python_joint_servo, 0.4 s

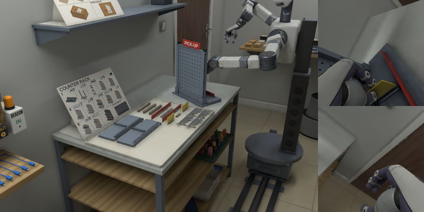R joints 122 14 -94 119 84 -90 108, 417 33 296, 0 0 -100, 100 -7 0, 32, tips 15 23 124, 23 71 125, 6 70 125, -10 40 66, -21 39 60. L joints -24 81 16 100 87 -39 -30, 505 512 84, 19 17 -97, -87 49 -8, 0, tips 14 -40 124, 23 -52 126, 6 -53 125, -10 -43 56, -21 -40 52. Torso joints 665. Base. Camera -138 2373 791, 41 -82 -40, -90 -44 -2
right.servo_j([2.133, 0.244, -1.644, 2.074, 1.468, -1.571, 1.890])
right.gripper.move(0.032)
right.move_thumb(0.015, 0.023, 0.124)
right.move_index(0.023, 0.071, 0.125)
right.move_middle(0.006, 0.070, 0.125)
right.move_ring(-0.010, 0.040, 0.066)
right.move_little(-0.021, 0.039, 0.060)
left.servo_j([-0.427, 1.408, 0.273, 1.738, 1.512, -0.682, -0.521])
left.gripper.move(0.000)
left.move_thumb(0.014, -0.040, 0.124)
left.move_index(0.023, -0.052, 0.126)
left.move_middle(0.006, -0.053, 0.125)
left.move_ring(-0.010, -0.043, 0.056)
left.move_little(-0.021, -0.040, 0.052)
torso.move(0.665)
base.move(0.000, 0.000, 0.000)

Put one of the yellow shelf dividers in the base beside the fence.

right.move_thumb(0.015, 0.024, 0.124)
right.move_index(0.024, 0.070, 0.125)
left.servo_j([-0.413, 1.417, 0.234, 1.730, 1.519, -0.652, -0.526])
left.move_thumb(0.017, -0.058, 0.116)
left.move_index(0.021, -0.042, 0.122)
left.move_middle(0.005, -0.045, 0.121)
left.move_ring(-0.010, -0.043, 0.055)
left.move_little(-0.020, -0.040, 0.053)
